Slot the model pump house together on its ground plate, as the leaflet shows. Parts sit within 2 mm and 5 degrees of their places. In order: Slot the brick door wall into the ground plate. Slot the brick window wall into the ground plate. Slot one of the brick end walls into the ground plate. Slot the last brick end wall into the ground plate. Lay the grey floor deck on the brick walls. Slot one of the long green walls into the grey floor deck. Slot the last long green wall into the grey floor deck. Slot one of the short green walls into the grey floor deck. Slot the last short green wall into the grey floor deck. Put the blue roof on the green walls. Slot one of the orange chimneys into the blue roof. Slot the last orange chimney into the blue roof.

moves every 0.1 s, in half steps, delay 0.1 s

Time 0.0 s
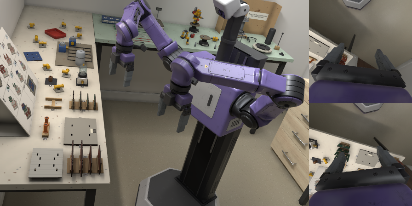C532 R495666549500600500565500424094e503615633 L547662481500600500565500424094e630608475

hold
R500494500 L500494500
R500482500e500482500 L500482500e500482500
R500462500e500464500 L500464500e500464500
R500446500e502450501 L500446500e500450500
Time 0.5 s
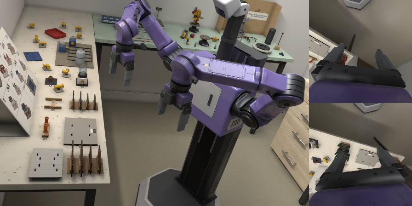C532 R495663549500600500565500424094e503612633 L546658481500600500565500424094e630605476

R502440501e503446499 L502440501e501448503
R500446500e503448499 L500444500e501448503
R500450500e500450500 L500450500e500450500
R500454500e500452500 L500454500e500452500
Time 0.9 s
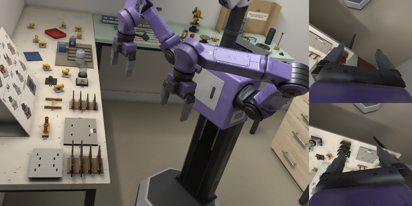C532 R495653549500600500565500424094e503602633 L547648481500600500565500424094e630595476

R500460500e497456501 L500460500e499454497
R500476500e496468500 L500476500e500466496
hold
R500498500 L500500500
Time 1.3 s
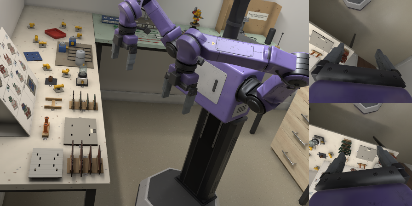C532 R495647549500600500565500424094e503596633 L547643481500600500565500424094e630589475

hold
hold
hold
B500500499
B500500492
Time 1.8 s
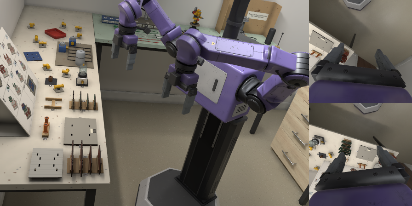C532 R495647549500600500565500424094e503596633 L547643481500600500565500424094e630589475

B500500481
R499500502 B500500468
L498498503 B500500457
B500500447
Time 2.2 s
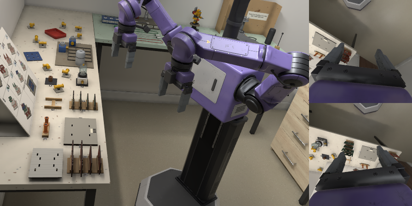C532 R493647557500600500560500420094e508596642 L540643485500600500560500420094e621589474

R500500504 B500500438
L499500502 B500500431
B500500427
B500500424
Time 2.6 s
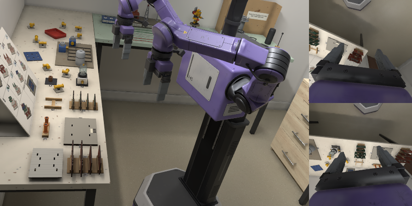C532 R490647580500600500543500410094e522596661 L523643501500600500543500410094e599589474

B500500422
B500500422
B500500425
B500500430
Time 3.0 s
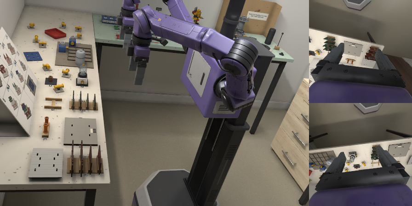C532 R493647607500600500521500402094e542596679 L506643523500600500521500402094e575589479

B500500436
B500500444
B500500453
B500500464
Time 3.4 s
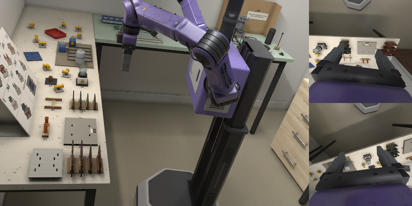C532 R500647628500600500503500400094e560596689 L497643543500600500503500400094e557589487

R499500497 B500500476
L500500496 B500500488
R499498495 B503500497
B512500500
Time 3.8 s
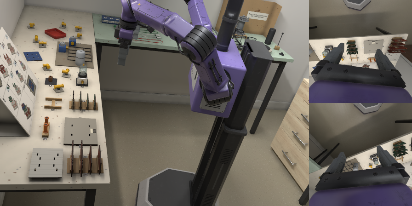C532 R503647635500600500497500400094e565596691 L495643550500600500497500400094e553589489

R497500498 B524500501
B535500500
B545500500
B553500500
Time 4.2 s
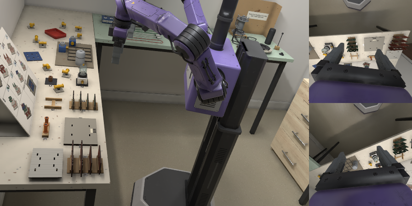C532 R492647635500600500497500400094e551596691 L484642550500600500497500400094e539589489

B560500500
B564500500
B566500500
B566500501
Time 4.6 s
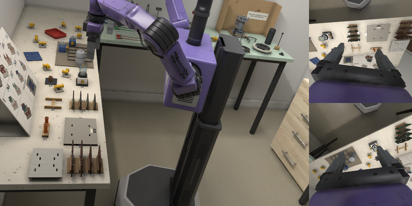C532 R465647636500600500497500400094e524596692 L458643551500600500497500400094e512589490

B563500500
B558500500
B552500500
B544500500
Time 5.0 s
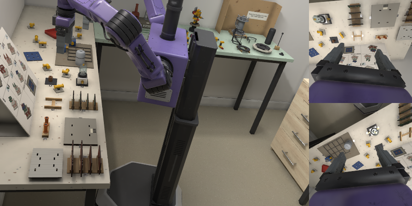C532 R438648637500600500497500400094e498596693 L431643552500600500497500400094e487589491

B533500500
B522500500
B510500501
B502500505
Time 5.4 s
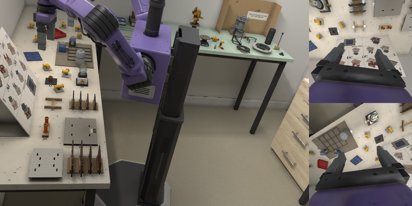C532 R425648637500600500497500400094e488596693 L418643552501600500497500400094e477589491

B499500514
B499500527
L498500496 B500500539
R496502495 B500500549
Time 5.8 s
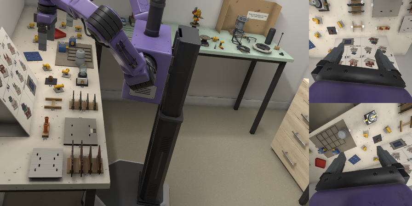C532 R424647632500600500502500400094e480596690 L421642546500600500502500400094e483589488

L500500496 B500500558
R502498497 B500500566
B500500572
L501500498 B500500575
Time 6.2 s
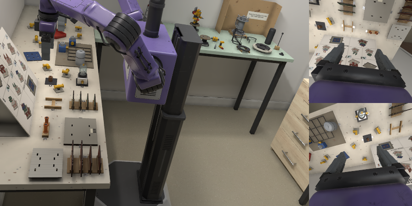C532 R417647614500600500518500402094e466596682 L428643529500600500517500402094e497589482

B500500577
B500500578
B500500576
B500500572
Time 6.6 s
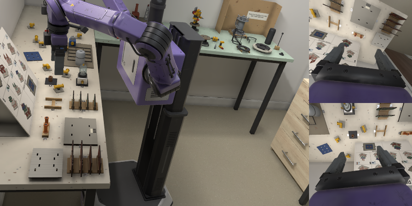C532 R413647583500600500542500409094e441596659 L445643504500600500542500409094e528589476

B500500567
B500500560
B500500551
B500500540
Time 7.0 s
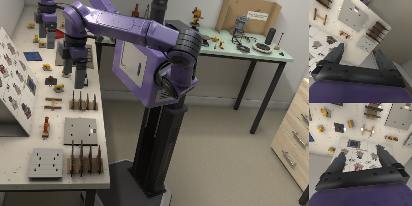C532 R416647562500600500557500418094e431596645 L461643490500600500557500418094e544589476

B500500529
R498500503 L498500503 B500500517
hold
R498500503
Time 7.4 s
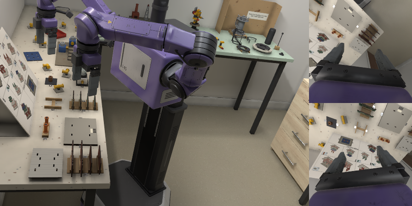C532 R418647551500600500565500424094e426596635 L470643483500600500565500424094e554589478

hold
hold
hold
R504506505500494500500 L502504497500508500500
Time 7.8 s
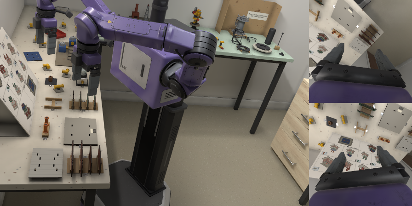C532 R418647552500600500565500424094e426596635 L470643484500600500565500424094e554589478

R505514512500486500500 L502510497500516500500
R508526521500474500500 L502518492500526500500
R513534526500466500500 L503522490500534500500
R515538530500462500500 L505526487500540500500
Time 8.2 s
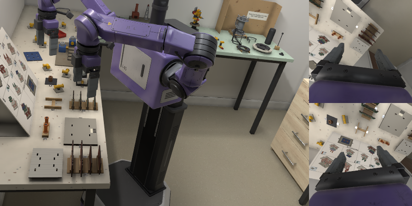C532 R419650554500600500571500429094e425598638 L470644483500600500558500418094e554590476

R514538531500460500500 L505526487500542500500
R516540532500460500500 L505528487500542500500e503530472
R516540532500460500500 L504528489500542500500e503532472
R514540531500460500500 L504528489500542500500
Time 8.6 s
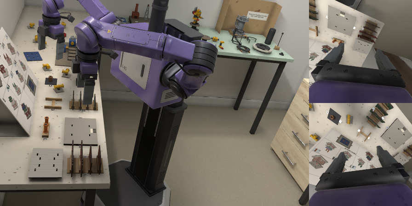C532 R421657560500600499586500449094e422604644 L471649481500600500535500406094e554595472

R514538531503460499500e487542530 L505526487500540500500
R514538531503460499500 L505526487500540500500
R514538531500460500500 L504526489500542500500
R515538530500462500500 L504526489500542500500
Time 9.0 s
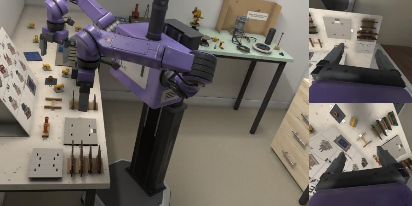C532 R424665566500600500597500477094e420614651 L472655478500600500505500400094e555601467

R513536529500464500500 L505526487500540500500
R511530525500470500500 L505528487500540500500
R509524519500476500500 L505528487500542500500e504532481
R506516513500484500500 L505528487500542500500e502532480
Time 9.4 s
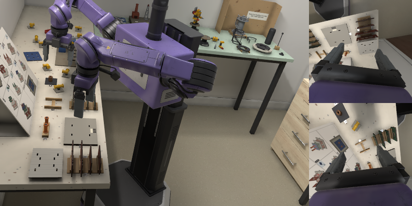C532 R427671571500600499600500498094e420620656 L473660476500600500478500402094e556606464

R504512509503488499500 L505526487500540500500e504532481
L505526487500540500500
L504526489500542500500
R502500501500500500500 L504528489500542500500
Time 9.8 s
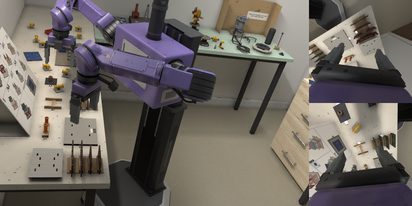C532 R427673573500600500600500506094e420621656 L474665473500600500453500412094e557612460

L504526489500542500500
L505528487500540500500
L505526487499540502500
L505528487499542502500
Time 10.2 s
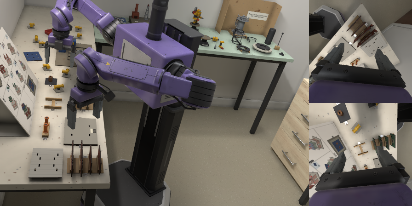C532 R427673573500600500600500506094e420621656 L474669471500600500433501425094e557615459

L505526487500542500500e504530489
L505526487500542500500
L504526489500540500500
L504526489500540500500
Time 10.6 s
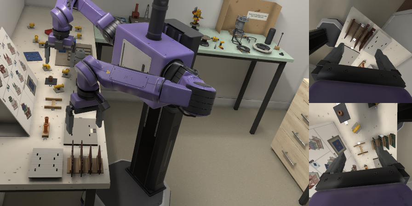C532 R427673573500600500600500505094e420621656 L475675469500600500414500449094e559621457

L504526489500538500500
L503522490498532499500
L502518492500526500500
L501510494500518500500
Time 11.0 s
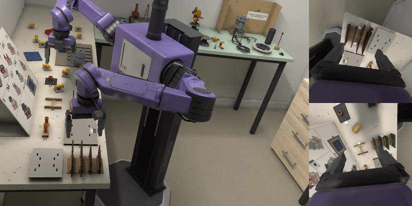C532 R427673573500600500600500505094e420621656 L476679467500600500405500468094e559624456

L502508497500512500500
hold
hold
hold
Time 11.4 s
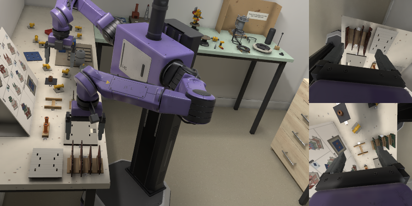C532 R427673573500600500600500505094e420621656 L476681466500600500403500477094e559625455

L499520506500502500460
L496542511499502502460e496522495
L496570511500502500460e491536492
L498584508500500500461
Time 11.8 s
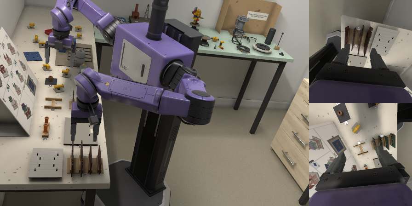C532 R427674573500600500600500506094e420621656 L476686467500600500402500478049e559628455

L500584504
L501574503
L500552500
L500534500
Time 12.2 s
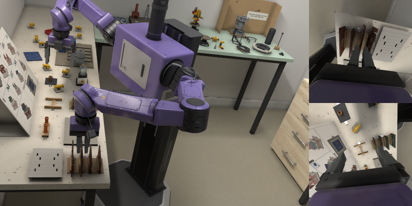C532 R427673573500600500600500505094e420621656 L476701468500600500402500478015e557633454

L500516500
L500506500
hold
hold
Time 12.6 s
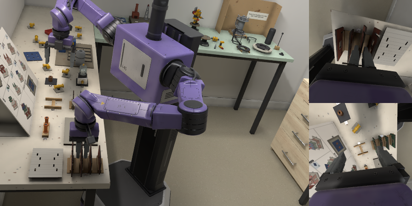C532 R427673573500600500600500505094e420621656 L476704468500600500402500478015e557634454

L500500500500502500485
hold
hold
hold
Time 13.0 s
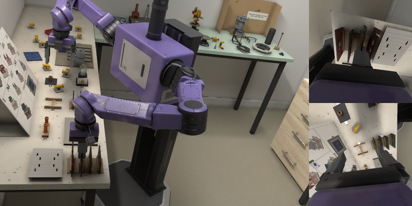C532 R427673573500600500600500505094e420621656 L476704468500600500402500479003e557634454

L500498500
L500486500
L501468503
L500440512
L499422525e501468505
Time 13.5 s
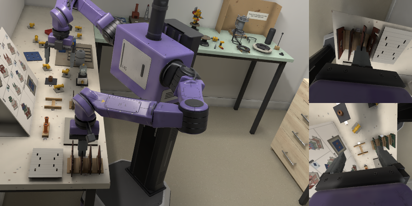C532 R427674573500600500600500505094e420621656 L476699469500600500402500479003e557632454

L497420549502498497500e486462508
L496434574501500494500e473460510
L495456595502500492500e458462512
L495476608502500492500e448468514
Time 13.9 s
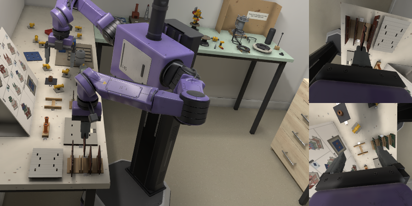C532 R428673573500600500600500505094e420621656 L475687478502600500402502479003e555626455

L495486615502500492500e439468517
L495492620502500492500e434468522
L495498615502500492500e432472525
R500500500 L496510606502500492500
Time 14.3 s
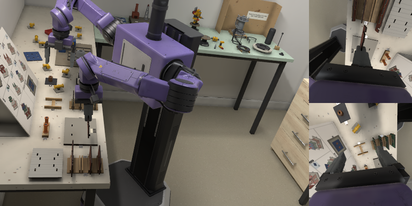C532 R427674573500600500600500505094e420621656 L474684500507600501403507479003e545620458

L496534590504500493500
L497558572503500495500
L499570546
L499568522e470536499
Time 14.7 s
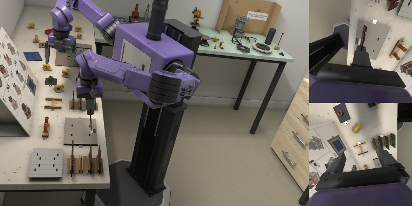C532 R427673573500600500600500505094e420621656 L473693517512599502403512479003e530619464

L500554507
L502536501
L501518498
hold
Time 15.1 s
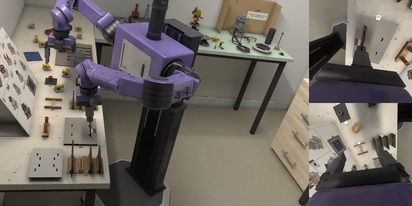C532 R427673573500600500600500505094e420621656 L473701517512599503403512479003e528624463

hold
hold
L500506500
L500510500
L500512500
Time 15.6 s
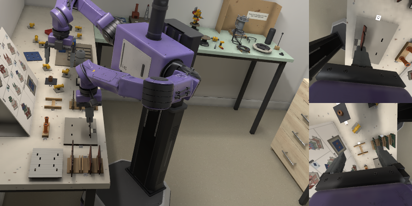C532 R427673573500600500600500505094e420621656 L473701517512599502403512479003e528624463

L500510500
L498506499
L496502500
L494502499
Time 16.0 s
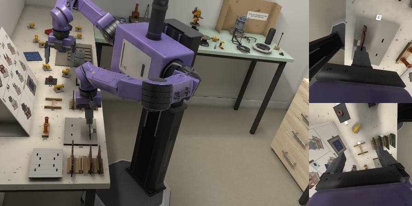C532 R427673573500600500600500505094e420621656 L473703517512599503403512479003e527625463

L492504498
L498504499499500506500
L503504499496500514500
L506504501495500520500
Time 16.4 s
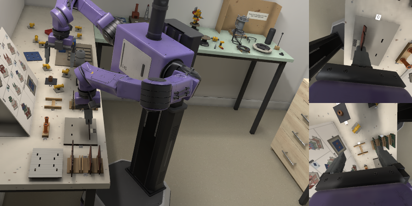C532 R427673573500600500600500506094e420621656 L473703517510599502403511479003e528625463

L506506501496500519500
L504504500497500512500
L503504499
hold
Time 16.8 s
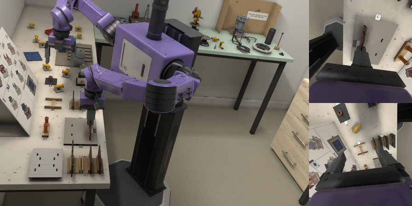C532 R428673573500600500600500506094e420621656 L474704518500600500402500479003e531625461

hold
hold
L500502500500500500512
hold
hold
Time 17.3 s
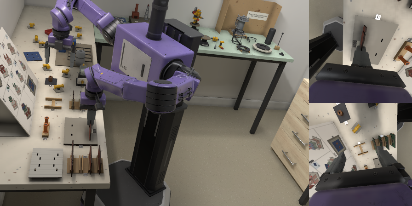C532 R427673573500600500600500505094e420621656 L474704518500600500402500479007e531625461

hold
L502490501e503502499
L502472501e507492500
L499450497e513478501
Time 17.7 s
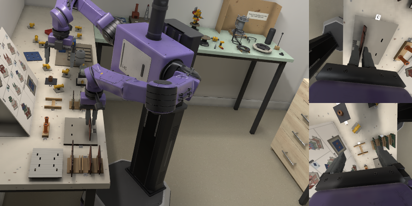C532 R427674573500600500600500505094e420621656 L474703518500600500402500479015e531625461

L498434492e520466502
L497434477e528470500
L496446456e535482495
L492464430e545498487
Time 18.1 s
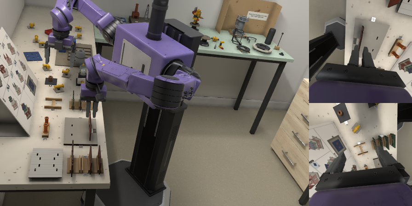C532 R427674573500600500600500506094e420621656 L474691514500600500402500479015e537620461

L489480408e548512482
L488492393e548520482
L487498384e545524482
L486498381e539526486
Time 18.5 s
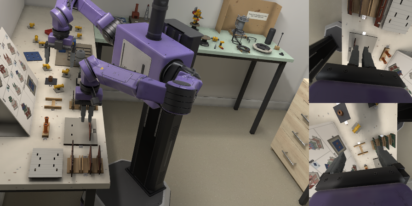C532 R427674573500600500600500505094e420621656 L471689495500600500402500479015e546623457

L485496382
L488500391
L489506403
L490520422
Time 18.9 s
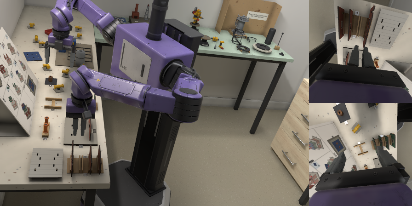C532 R427673573500600500600500505094e420621656 L469688475500600501402500479015e550626456

L492542442
L495558465
L498564483
L500556496e496532495
